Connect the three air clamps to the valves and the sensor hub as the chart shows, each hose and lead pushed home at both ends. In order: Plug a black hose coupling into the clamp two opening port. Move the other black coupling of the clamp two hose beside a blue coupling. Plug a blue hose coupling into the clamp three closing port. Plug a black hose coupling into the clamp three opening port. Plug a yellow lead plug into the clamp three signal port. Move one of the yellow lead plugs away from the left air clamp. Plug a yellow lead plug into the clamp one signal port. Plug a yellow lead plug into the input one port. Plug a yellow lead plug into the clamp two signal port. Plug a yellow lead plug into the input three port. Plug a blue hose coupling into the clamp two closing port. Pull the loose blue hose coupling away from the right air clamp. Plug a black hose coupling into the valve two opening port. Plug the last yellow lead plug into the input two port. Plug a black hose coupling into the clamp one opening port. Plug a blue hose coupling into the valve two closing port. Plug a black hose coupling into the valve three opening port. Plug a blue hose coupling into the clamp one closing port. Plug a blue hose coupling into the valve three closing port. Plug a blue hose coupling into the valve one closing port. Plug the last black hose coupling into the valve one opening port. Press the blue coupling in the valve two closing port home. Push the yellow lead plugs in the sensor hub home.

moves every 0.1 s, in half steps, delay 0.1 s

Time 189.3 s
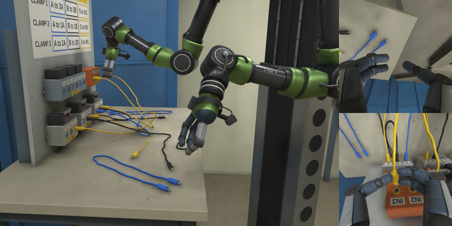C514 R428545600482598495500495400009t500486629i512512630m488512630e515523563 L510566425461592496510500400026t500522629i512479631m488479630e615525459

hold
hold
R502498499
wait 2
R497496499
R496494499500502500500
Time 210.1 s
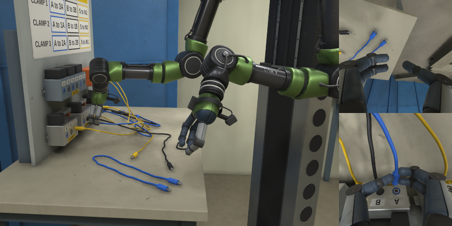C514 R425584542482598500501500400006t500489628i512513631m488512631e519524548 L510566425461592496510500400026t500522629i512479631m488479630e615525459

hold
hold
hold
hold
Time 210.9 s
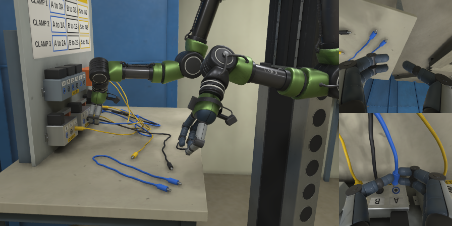C514 R424583542483598499506500400006t500489628i512513631m488512631e518524548 L510566425461592496510500400026t500522629i512479631m488479630e615525459

R488492502501482496500
R488498502
R488500502
R488502502
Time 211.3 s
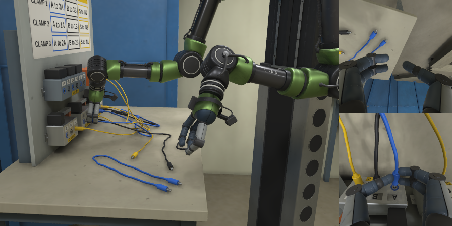C514 R422583543485599498514500401006t500489628i512513631m488512631e517523548 L510566425461592496510500400026t500522629i512479631m488479630e615525459

R489500500
R490500502
R492498501
R492496501i500492496
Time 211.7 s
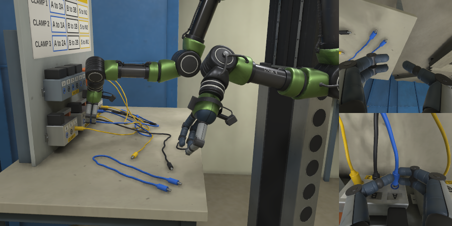C514 R420583543485599498514500401006t500489627i512513631m488512631e515523547 L510566425461592496510500400026t500522629i512479631m488479630e615525459

Rt500508495i500491495m500491495
Rt500509495
Rt500510494i500490494m500490494
hold
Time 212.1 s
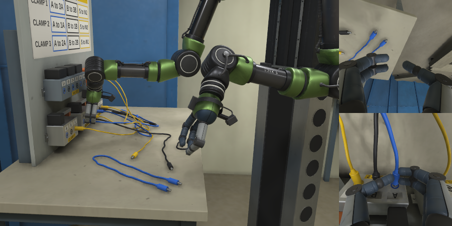C514 R420583543485599498514500401006t500490627i512513631m488512631e515522547 L510566425461592496510500400026t500522629i512479631m488479630e615525459

Rt500509495
hold
hold
R492496501t500511493i500488493m500489493
R485494501t500513491i500487492m500487492
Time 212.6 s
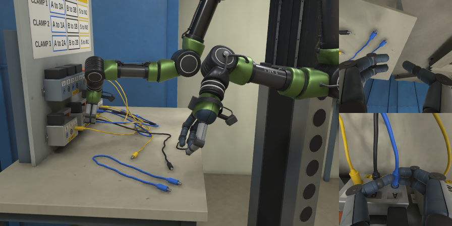C514 R420583543485599498514500401006t500490627i512513631m488512631e514522547 L510566425461592496510500400026t500522629i512479631m488479630e615525459

R480494503i500486492m500486492
R475494503
R474492503t500513492
R471492502
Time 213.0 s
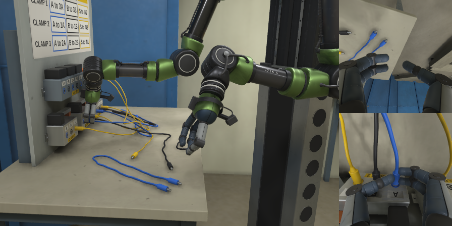C514 R419583543485599498514500401005t500490626i512513631m488512631e512522547 L511566425461592496510500400026t500522629i512479631m488479630e615525459

hold
hold
hold
R487494500
R494494500
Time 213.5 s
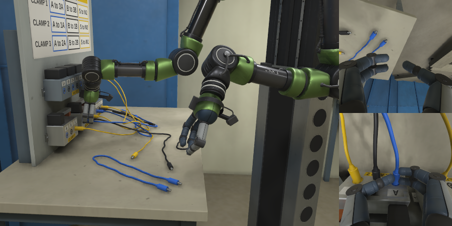C514 R418583543486599498514500401005t500490626i512513631m488512631e512521547 L511566425461592496510500400026t500522629i512479631m488479630e615525459

R500494500
R506494500
hold
hold
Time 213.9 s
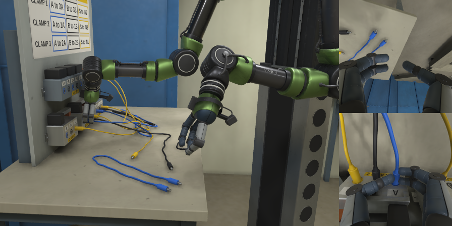C514 R418583543485599498514500401005t500490627i512513631m488512631e513522547 L510566425461592496510500400026t500522629i512479631m488479630e615525459

hold
hold
R504496501t500512493i500488493m500488492
Rt500504497i500495496m500495495
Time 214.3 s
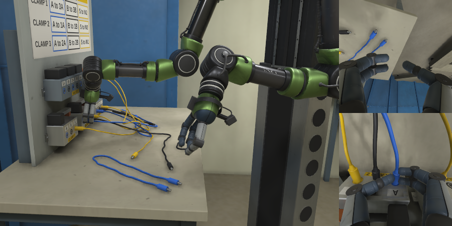C514 R418583543485599498514500401005t500490627i512513631m488512632e513522547 L510566425461592496510500400026t500522629i512479631m488479630e615525459

Rt500494501i500503499m500504498
R504496501t500490503i500506500m500507499
Rt500489503i500506500m500507500
Rt500493502
Rt500498500i500502500m500502500
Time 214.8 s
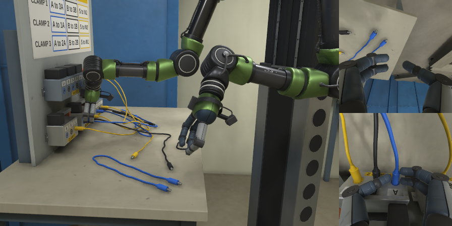C514 R419582543485599498514500401021t500481629i512518631m488518630e513522547 L510566425461592496510500400026t500522629i512479631m488479630e615525459

hold
Rt500501500i500499500
hold
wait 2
R504496501
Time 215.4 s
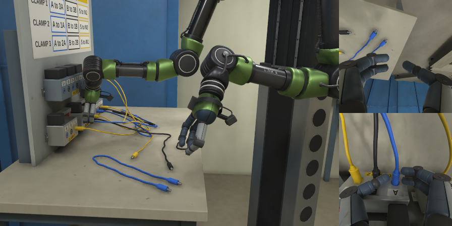C514 R419582543485599498514500401021t500480629i512518631m488519630e513522547 L510566425461592496510500400026t500522629i512479631m488479630e615525459

R506492500
R513482500500498500500
R522468496500496500500
R530448489500490500500
R535426479498480501500
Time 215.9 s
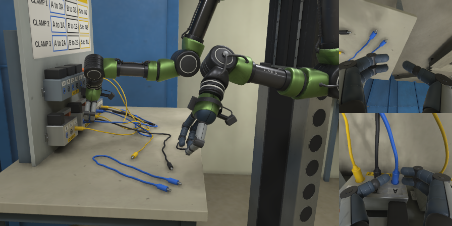C514 R421579543485599498515500401021t500480629i512518631m488519630e516523548 L510566425461592496510500400026t500522629i512479631m488479630e615525459

R540404470497464499500t500498500i500503500m500502500
R542384470497450499500
R548374485498446501500
R555374510501450502500i500501500
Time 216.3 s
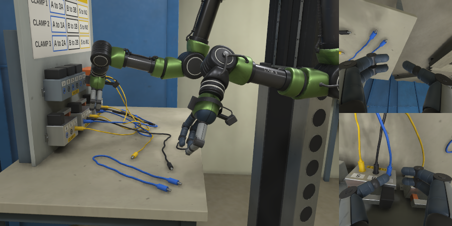C514 R427564538486599493534499406025t500479629i512521631m488520630e523525549 L510566425461592496510500400026t500522629i512479631m488479630e615525459

R567388544503464501500
R577408578503484501500
R585434605503506501500
R589460623501526502500
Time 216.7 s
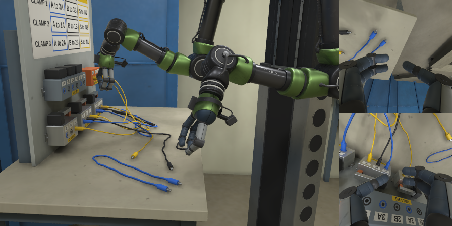C514 R437546545486599492551500414026t500478629i512521631m488521630e532527552 L510566425461592496510500400026t500522629i512479631m488479630e615525459

R594482630501542502500
R599498632500554500500
R604508628500562500500
R609516624500570500500
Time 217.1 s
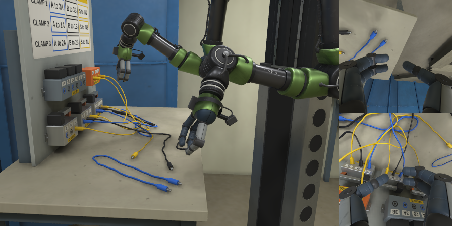C514 R452543566483598495531500405026t500478629i512521631m488521630e545528555 L510566425461592496510500400026t500522629i512479631m488479630e615525459

R610520620500576500500
R603524618502578499500
R580526615502574499500
R547530617502566499500
